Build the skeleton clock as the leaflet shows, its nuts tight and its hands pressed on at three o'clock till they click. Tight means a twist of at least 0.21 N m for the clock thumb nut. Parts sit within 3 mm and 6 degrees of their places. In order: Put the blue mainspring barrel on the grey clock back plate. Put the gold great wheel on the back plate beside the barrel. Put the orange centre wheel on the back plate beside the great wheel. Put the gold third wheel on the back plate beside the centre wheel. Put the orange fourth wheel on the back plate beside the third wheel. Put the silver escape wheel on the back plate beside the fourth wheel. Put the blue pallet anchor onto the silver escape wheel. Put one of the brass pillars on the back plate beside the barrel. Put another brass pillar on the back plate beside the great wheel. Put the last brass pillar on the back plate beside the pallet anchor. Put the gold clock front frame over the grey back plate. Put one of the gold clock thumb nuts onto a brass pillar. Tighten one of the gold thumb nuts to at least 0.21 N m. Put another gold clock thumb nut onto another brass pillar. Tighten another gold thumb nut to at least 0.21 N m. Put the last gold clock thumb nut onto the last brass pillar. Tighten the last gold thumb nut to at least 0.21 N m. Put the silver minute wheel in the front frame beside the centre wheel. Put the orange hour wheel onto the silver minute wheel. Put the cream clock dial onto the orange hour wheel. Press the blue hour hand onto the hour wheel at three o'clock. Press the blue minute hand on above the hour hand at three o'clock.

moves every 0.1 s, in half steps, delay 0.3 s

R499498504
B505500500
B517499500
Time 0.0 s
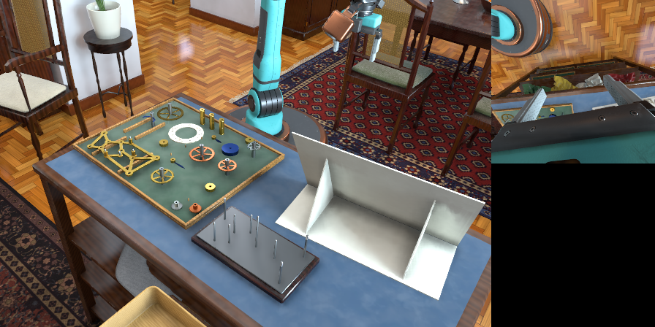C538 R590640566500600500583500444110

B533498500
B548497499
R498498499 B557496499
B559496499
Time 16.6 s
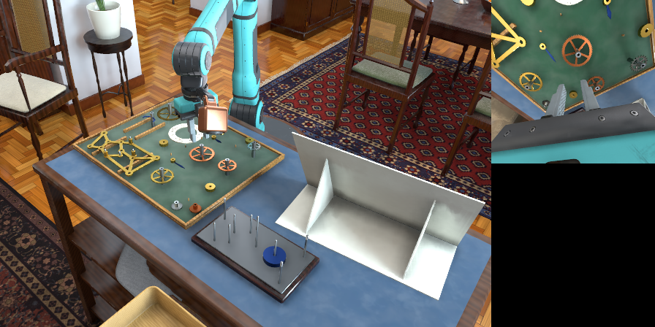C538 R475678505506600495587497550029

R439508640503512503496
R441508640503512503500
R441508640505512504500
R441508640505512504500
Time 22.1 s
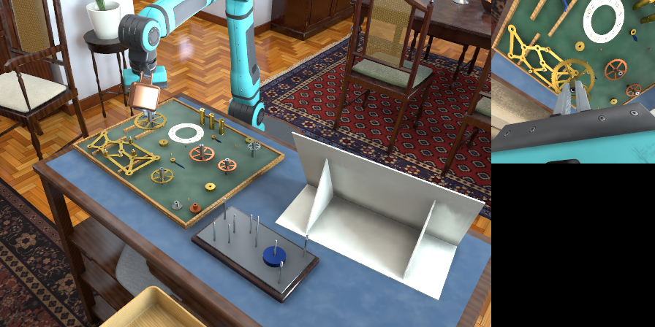C538 R439666512500600501596500527011

R496496422
R497496456
R499496480
hold
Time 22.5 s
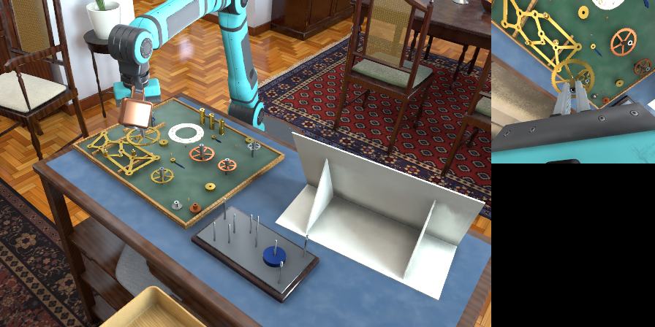C538 R438665492500600501596500527011

hold
hold
hold
hold
R499496504
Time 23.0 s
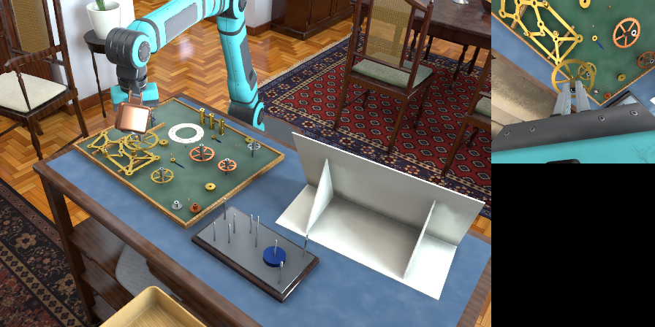C538 R438665488500600501596500527011

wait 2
B500502500
B501508500
B502517500
B502528500
B503537500
B504546500
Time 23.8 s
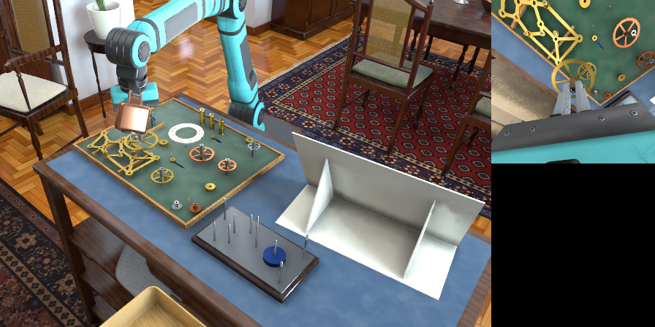C538 R439665488500600500596500527011

B505553500
R501498503 B505560500
B505566500
B506571500
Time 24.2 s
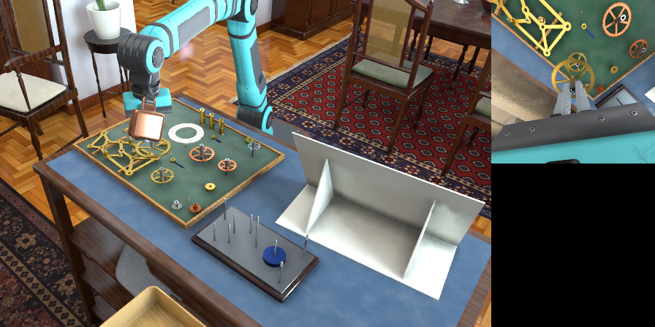C538 R449665479500600500596500527011

B507574500
B507575501
B506576501
B506576500
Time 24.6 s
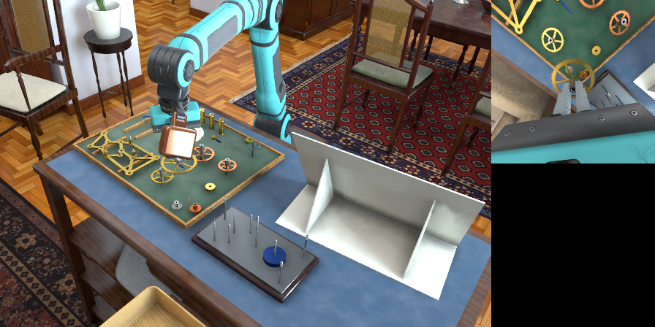C538 R469665463500600500596500527011

B506574500
B506570500
B506565501
B505560500
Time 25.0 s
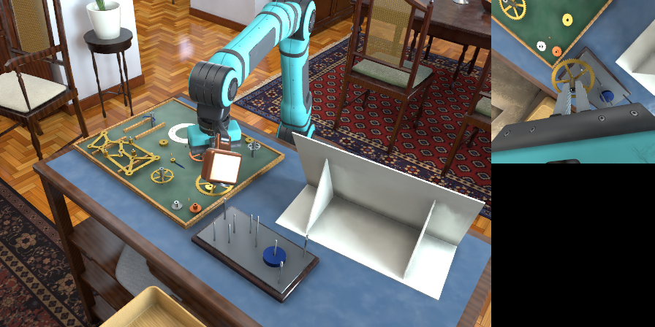C538 R493665444500600501596500527011

B505553500
B504545500
B503536501
B502527500
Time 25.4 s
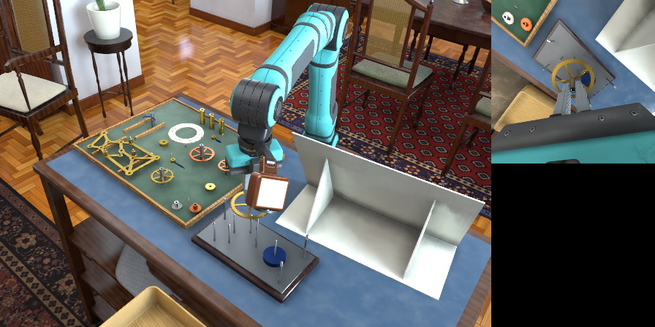C538 R516665425500600501596500527011

B501517500
B501508500
hold
hold
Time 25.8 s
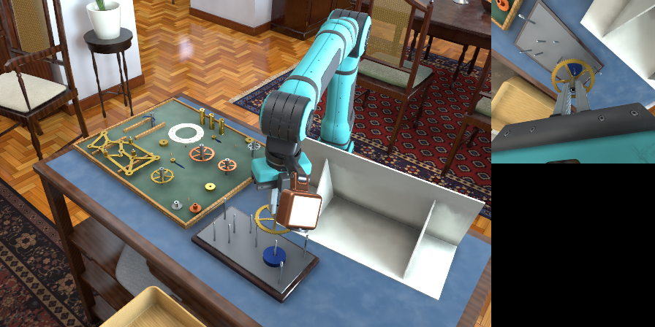C538 R526665417500600501596500527011

hold
hold
R497498503
R494500504
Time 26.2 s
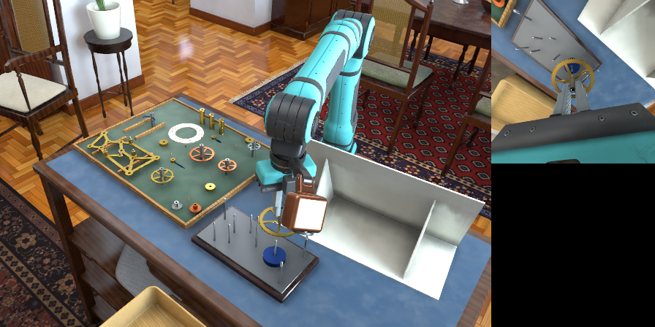C538 R527665416500600500596500527011

R492504504498500499500
R494508504
R497512503
R499512504
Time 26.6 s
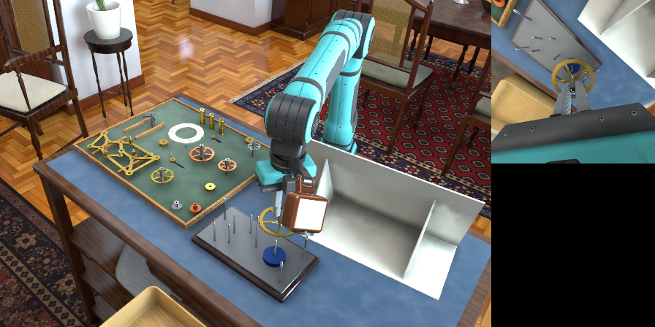C538 R527665416500600501596500527011

R499514504
R499512502
R499512502
R501512503
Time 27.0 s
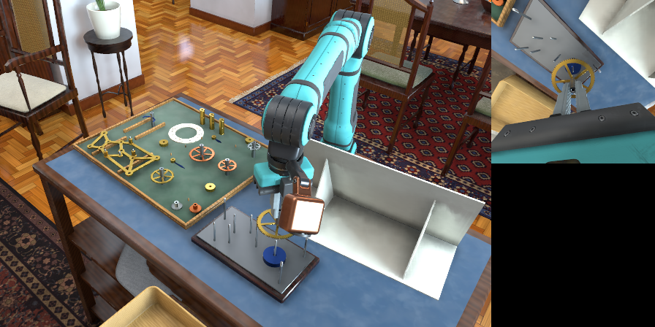C538 R526667416500600500596500527011

R501512503
R501512503
R499512502
R499514502
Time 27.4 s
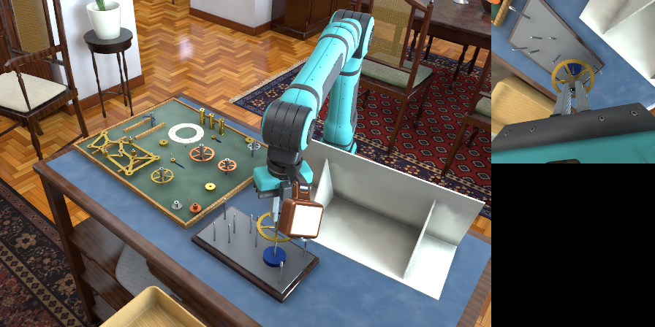C538 R526669416500600500596500527011

R499514504
R501514504
R501512503
R499512502
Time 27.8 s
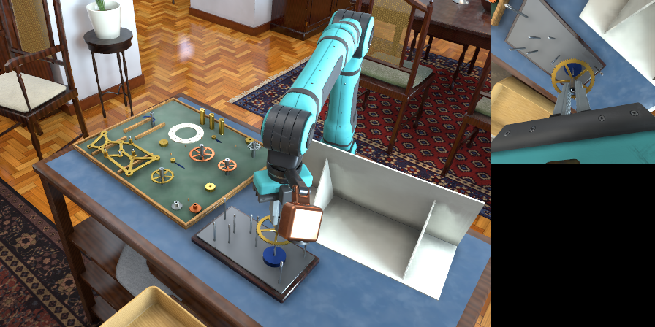C538 R526672416500600500596500527011

R499512502
R499512502
R501512503
R501512503
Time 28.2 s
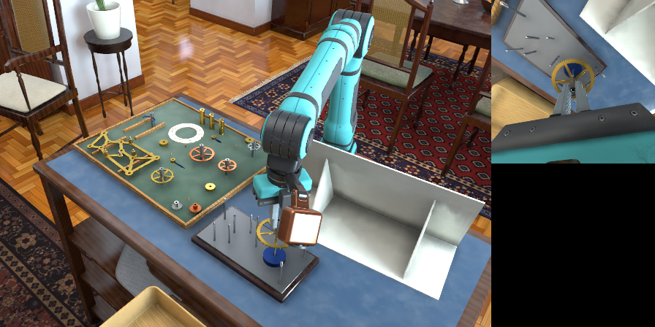C538 R526675416500600500596500527011

R501514503
R499512502
R499512502
R499512502
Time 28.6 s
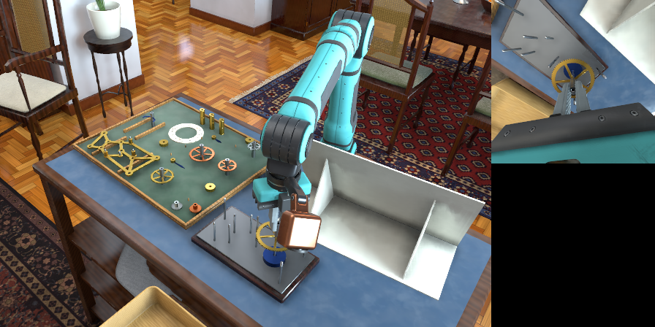C538 R526677416500600500596500527011

R499512502
R499512502
R501512503
R499514502
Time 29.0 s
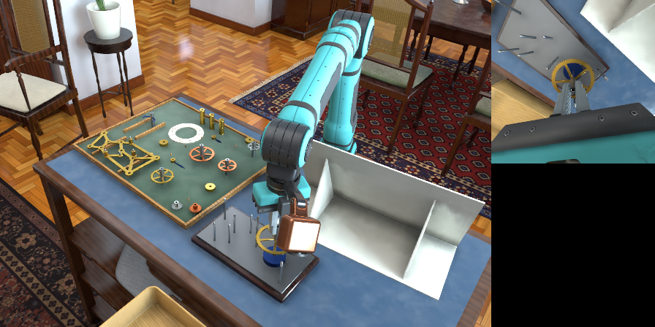C538 R526679416500600500596500527011

R501514503
R499512502
R499512502
R499512502
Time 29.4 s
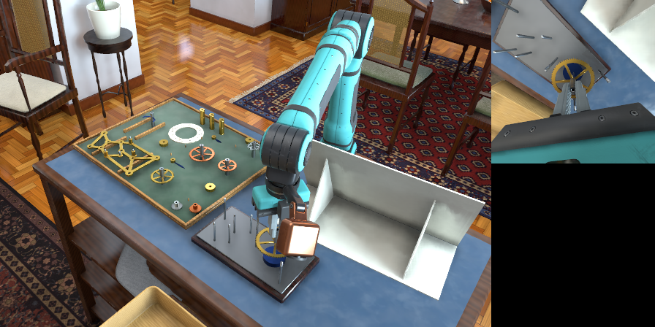C538 R526682416500600500596500527011

R499514502
R499514502
R501514503
R501512503
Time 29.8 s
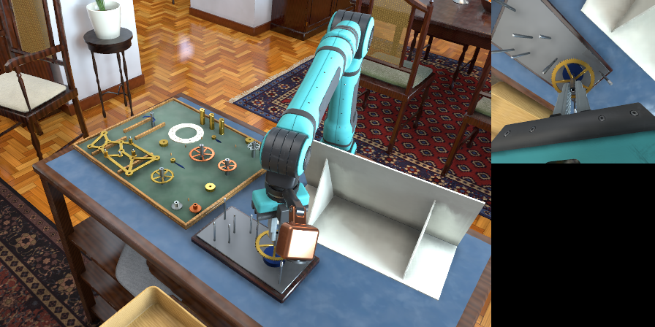C538 R526684416500600500596500527011

R501512503
R499512502
R499512502
R499512502
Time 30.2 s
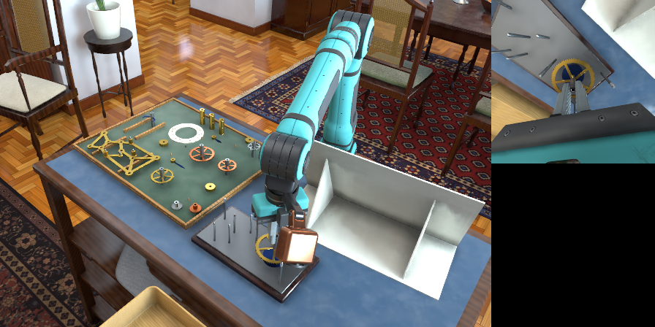C538 R526687416500600500596500527011

R499512502
R499512502
R499512502
R499508502
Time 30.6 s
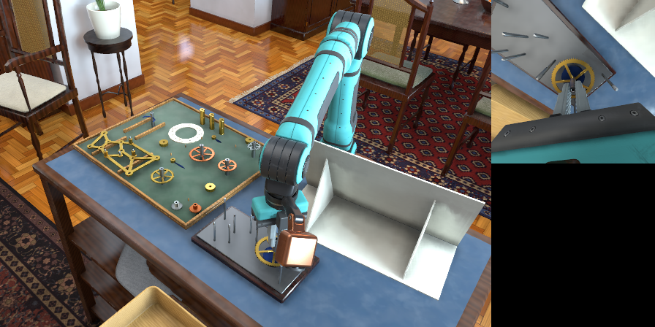C538 R526689416500600500596500527011

R499506502
hold
hold
hold
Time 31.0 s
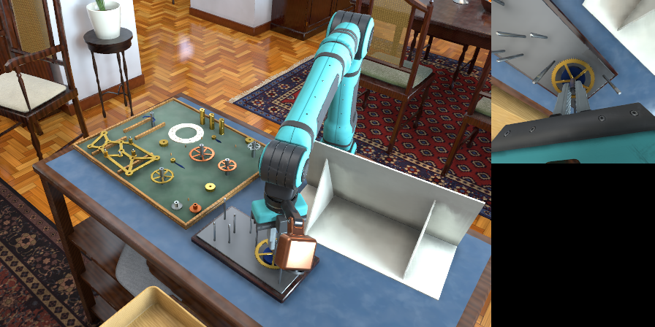C538 R526692416500600500596500527011

R501500503500500500515
R501500503500500500508
hold
hold
R499490502
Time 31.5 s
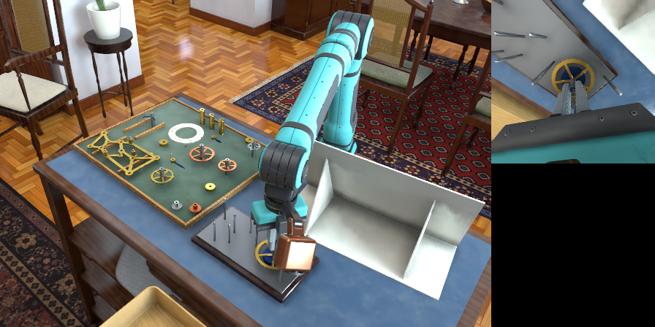C538 R526692416500600500596500527014

R499474502499500502500
R499450502
R499418504
R496398511500502500504
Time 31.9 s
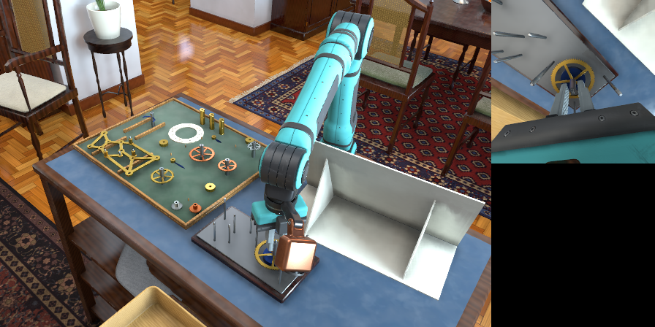C538 R526692416500600500596500527019

R487396531500504500500
R473412556500506500500
R458440587500510500500
R446466608500512500500
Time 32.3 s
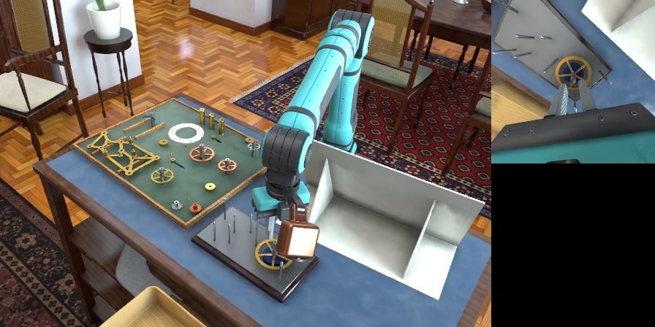C538 R526681417500600500596500527023

R439488623500514500500
R435502628500514500500
R434510631500514500500
R434514631500516500500
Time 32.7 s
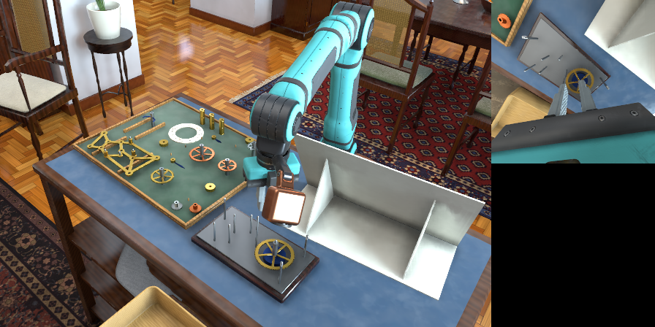C538 R518671432500600500598500521023

R434516631500516500500
R436514632500516500505
R434516631502514501500
R436514632502514501500
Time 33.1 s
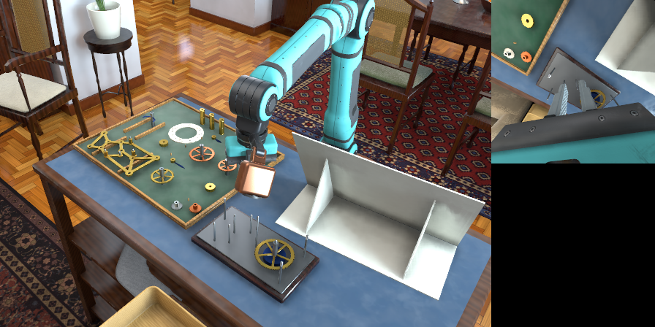C538 R509673449500600499599500514023

R434514631501514503500
R436514632501514503500
R436514632501514503500
R436516630502516501500
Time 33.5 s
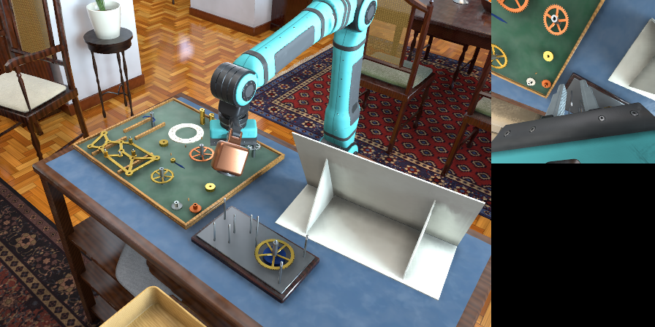C538 R499676470501600499600499506028

R435518628500516500500
R436520626500514500500
R439524623502514501500
R445530612502512501500
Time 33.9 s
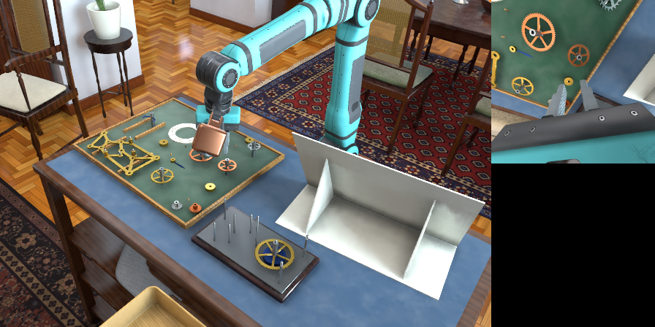C538 R487679492500600499600500497028

R457536589501510503500
R469536561
R483526534501504503500
R493514514502502501500
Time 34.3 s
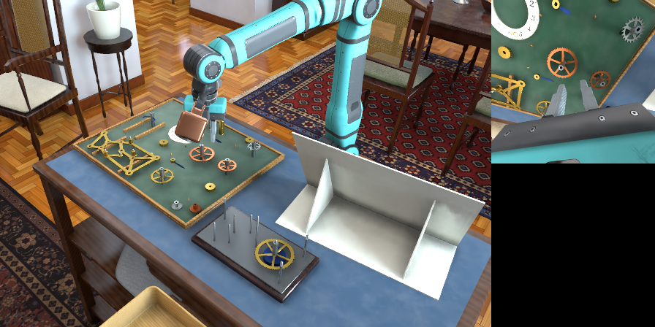C538 R479683508500600499600499490028

hold
hold
hold
hold
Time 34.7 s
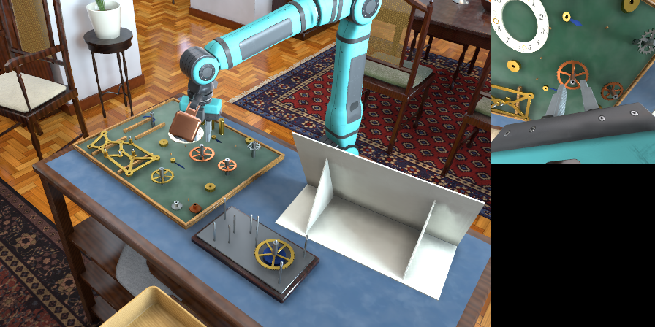C538 R476687514500600499599500488028

hold
hold
R504496499
hold
hold
R504498499
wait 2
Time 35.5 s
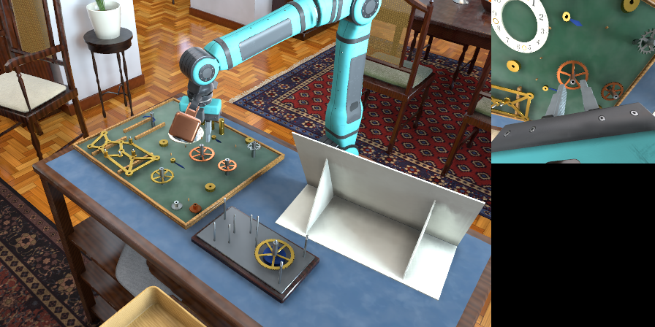C538 R476687514500600500599500488028

R502500501
R502508501
R499520502
R499530502
R499536502
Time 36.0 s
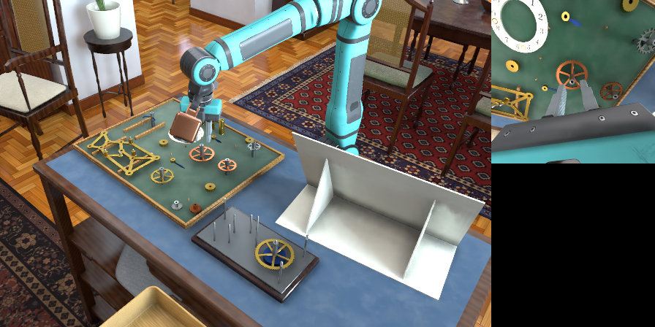C538 R476687514500600500599500488028

R499534502
R502530501
R502518501
hold
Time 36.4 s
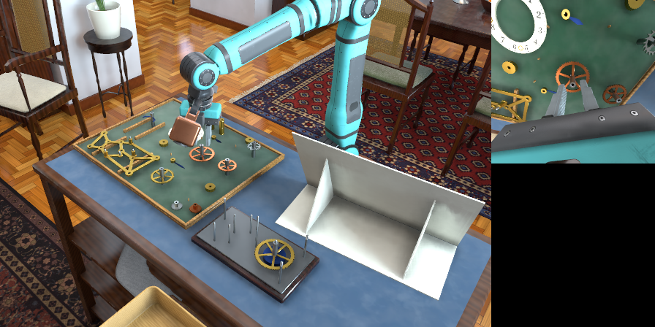C538 R476691514500600500599500488028

hold
R502498501500500500472
hold
hold
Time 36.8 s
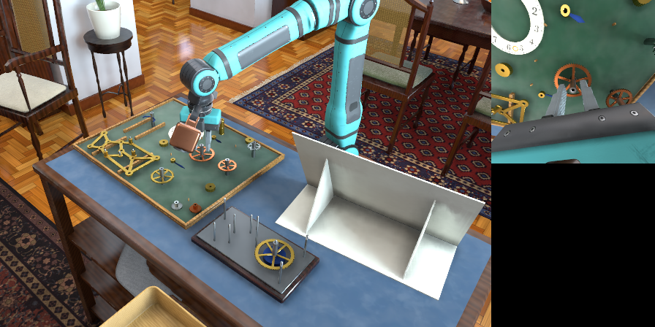C538 R476695514500600500599500488028

hold
R502494501
R502478501
R503454499
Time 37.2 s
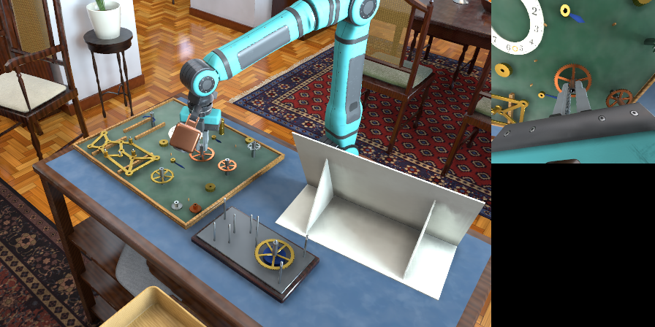C538 R476696514500600500599500488011

R508424490
R514402478
R527400448
R540410419
R550432390
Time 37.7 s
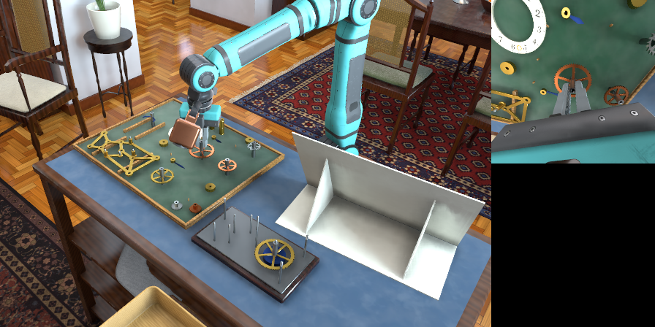C538 R476691514500600500599500488011

R557448376
R562460369
R565466366
R564468364
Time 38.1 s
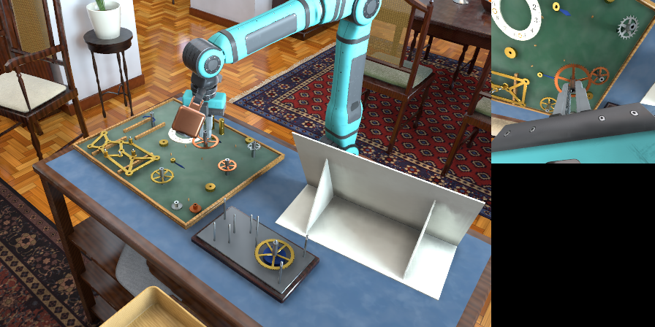C538 R481677503500600500599500488011

R564470364
R564470364
R564470364
R565470362
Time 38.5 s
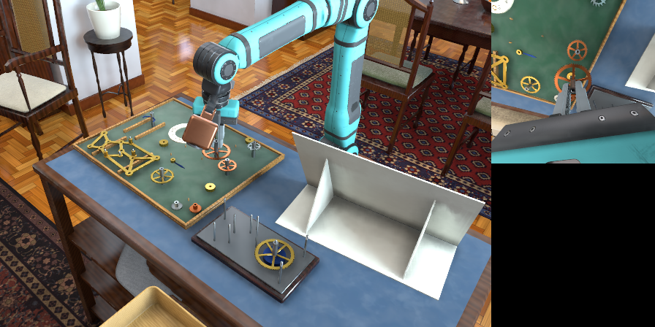C538 R490671483500600500599500488011

R564470364
R564472364
R563474365
R562480369
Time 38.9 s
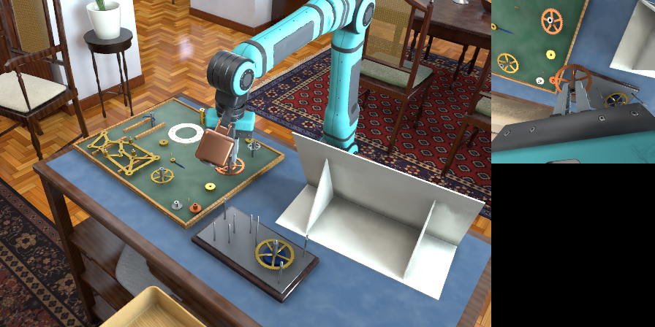C538 R499667461500600500599500488011

R557488376
R547502398
R535514426
R522516457
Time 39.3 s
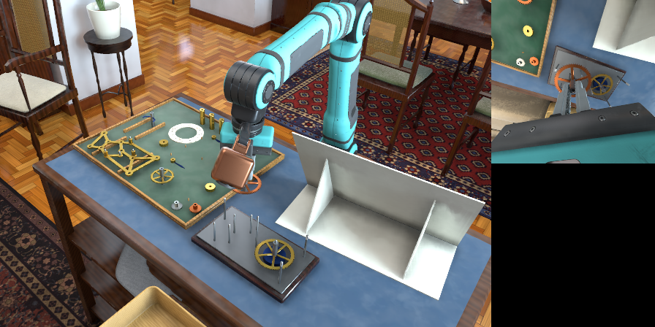C538 R509663440500600500599500488011

hold
hold
hold
hold
